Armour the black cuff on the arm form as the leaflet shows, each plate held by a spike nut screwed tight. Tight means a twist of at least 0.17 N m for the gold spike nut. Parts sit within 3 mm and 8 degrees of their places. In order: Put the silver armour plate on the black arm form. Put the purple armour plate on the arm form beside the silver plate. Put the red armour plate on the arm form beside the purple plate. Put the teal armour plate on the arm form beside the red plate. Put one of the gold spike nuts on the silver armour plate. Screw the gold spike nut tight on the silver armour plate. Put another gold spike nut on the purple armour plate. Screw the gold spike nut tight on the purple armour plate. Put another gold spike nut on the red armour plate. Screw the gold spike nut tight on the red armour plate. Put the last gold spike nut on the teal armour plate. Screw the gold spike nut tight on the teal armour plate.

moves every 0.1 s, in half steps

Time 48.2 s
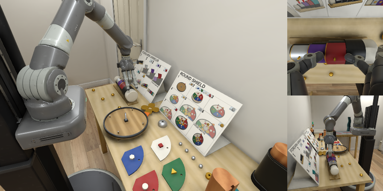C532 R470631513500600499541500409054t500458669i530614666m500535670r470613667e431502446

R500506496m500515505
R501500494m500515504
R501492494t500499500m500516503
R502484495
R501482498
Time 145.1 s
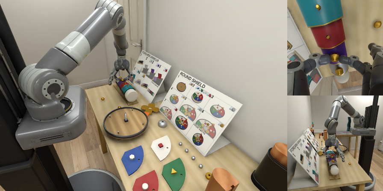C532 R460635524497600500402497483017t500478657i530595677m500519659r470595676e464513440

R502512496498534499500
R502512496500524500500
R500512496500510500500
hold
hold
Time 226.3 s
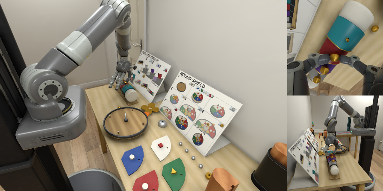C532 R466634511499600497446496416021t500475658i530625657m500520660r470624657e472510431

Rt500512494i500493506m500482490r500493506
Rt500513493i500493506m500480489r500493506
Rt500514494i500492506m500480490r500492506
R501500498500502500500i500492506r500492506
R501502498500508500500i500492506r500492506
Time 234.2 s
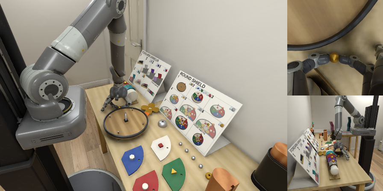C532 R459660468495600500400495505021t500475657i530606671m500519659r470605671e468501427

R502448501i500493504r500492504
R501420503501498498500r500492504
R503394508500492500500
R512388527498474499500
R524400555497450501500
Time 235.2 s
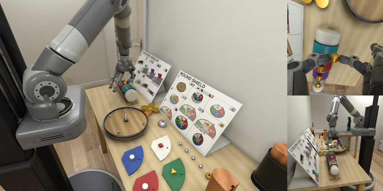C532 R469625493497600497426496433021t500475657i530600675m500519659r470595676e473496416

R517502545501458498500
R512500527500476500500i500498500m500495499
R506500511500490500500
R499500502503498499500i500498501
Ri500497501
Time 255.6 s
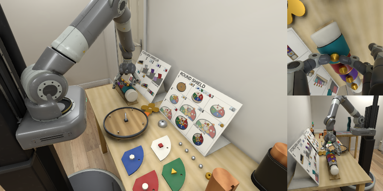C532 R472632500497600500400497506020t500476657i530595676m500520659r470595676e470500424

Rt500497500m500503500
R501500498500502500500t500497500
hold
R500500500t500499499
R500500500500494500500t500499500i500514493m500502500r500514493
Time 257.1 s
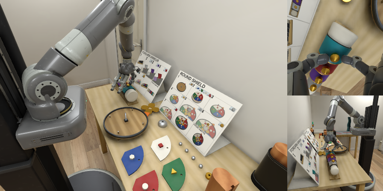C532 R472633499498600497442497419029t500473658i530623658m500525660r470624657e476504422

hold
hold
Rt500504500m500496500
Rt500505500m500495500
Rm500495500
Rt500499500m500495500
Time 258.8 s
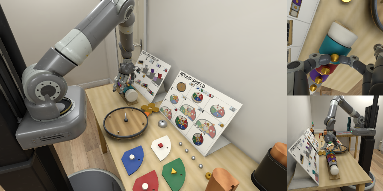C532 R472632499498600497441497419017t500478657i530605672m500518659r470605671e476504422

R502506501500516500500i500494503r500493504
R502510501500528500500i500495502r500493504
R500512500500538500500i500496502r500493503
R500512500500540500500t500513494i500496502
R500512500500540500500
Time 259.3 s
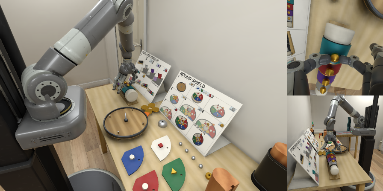C532 R472633499497600498422497438017t500478656i530597675m500519659r470595676e475503423

R500512500500532500500
R500512500500520500500
R500512500500516500500
R501512498498516499500
R501512498498516499500
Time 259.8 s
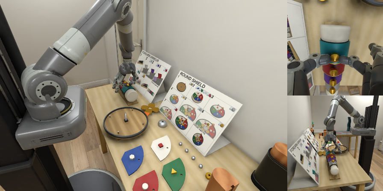C532 R472633500498600498411497455017t500478656i530596676m500519659r470594676e473502423

R501512498499514502500
R502512496499514502500
R502512496500516500500
R502512496500516500500
R501512498500516500500
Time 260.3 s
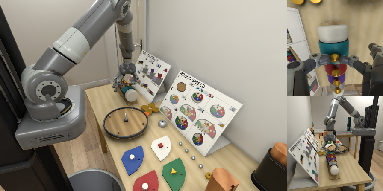C532 R472633499497600499406497466017t500478656i530596676m500519659r470594676e473502423

R501512498500516500500
R501512498498516499500
R501512498497516501500
R501512498499516502500
R502512496500516500500
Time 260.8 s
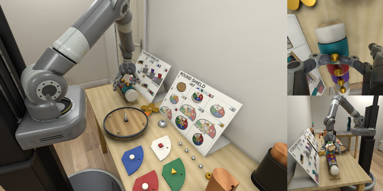C532 R472633500496600499402496478017t500478656i530596676m500519659r470594676e472502424

R502512496500516500500
R502512496500516500500
R502512495500518500500
R502512495500528500500
R502512496500536500500
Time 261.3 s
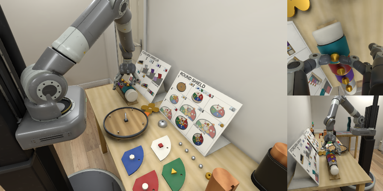C532 R472633500497600500400497492017t500478656i530596676m500519659r470594676e471501424

R502512496498526499500
hold
hold
R500506496t500509496i500499500m500483492
R500502496t500503499m500494498
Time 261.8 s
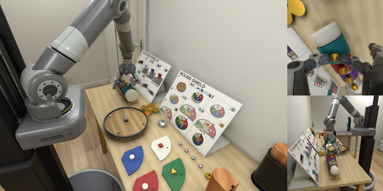C532 R472633500497600500400497506017t500478656i530595676m500518659r470594676e470500425

R500500496t500499500i500501500m500501500
R502500496t500498500i500501500m500502500
Rt500497500m500503500
Rt500497500
Rt500497500i500502499m500502500r500502499
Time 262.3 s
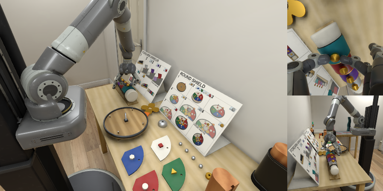C532 R473633499497600499400497507024t500475657i530596676m500522659r470594676e470500424

Rt500499500m500502500
Rt500497500i500505497m500503500r500505498
Rt500489502i500515491m500512502r500514493
Rt500486509i500519488m500520515r500517491
Rt500481518i500518488m500519517r500516490
Rt500486515i500513490r500515489
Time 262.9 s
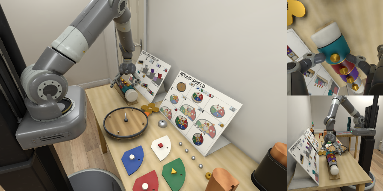C532 R473633499497600499400497507051t500464662i530612667m500538669r470610668e470500424

Ri500509493r500512491
Rt500496503i500506495
Rt500501500r500504497
Rr500501499
Rt500501499
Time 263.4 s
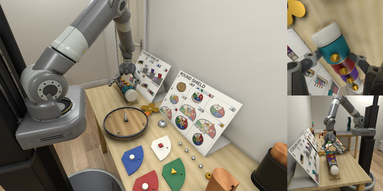C532 R473633500497600499400497507071t500451675i530624657m500546676r470624657e470500424

hold
Rr500502498
R500498500
R500494500
R500482500
R497452501500498500500
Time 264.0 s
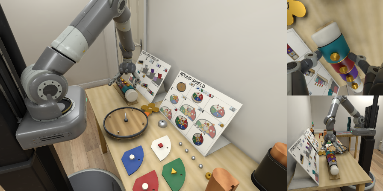C532 R473632500497600499400497507070t500452674i530624657m500546676r470623659e469499424

R495422506500494500500
R487398525500482500500
R478394545501468498500
R467416564499456497500
R462446575499450497500
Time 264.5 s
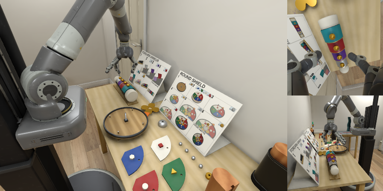C532 R469608507498600500401498488070t500452674i530624657m500545676r470623659e463492421

R468476567499456497500
R476492548500468496500
R487498525501484498500
R494500508
hold
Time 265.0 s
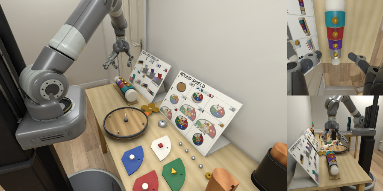C532 R462603520500600499409500459070t500452674i530624657m500545676r470623659e461497428

hold
hold
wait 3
R501500498500498500500
hold
hold
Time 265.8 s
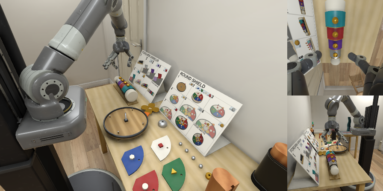C532 R462603520500600499409500459070t500452674i530624657m500545676r470623659e461497428

hold
hold
hold
hold
hold
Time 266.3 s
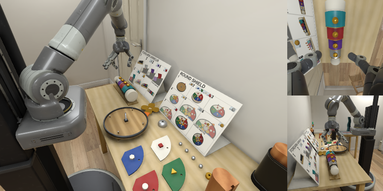C532 R462603520500600499409500459070t500452674i530624657m500545676r470623659e461497428

done
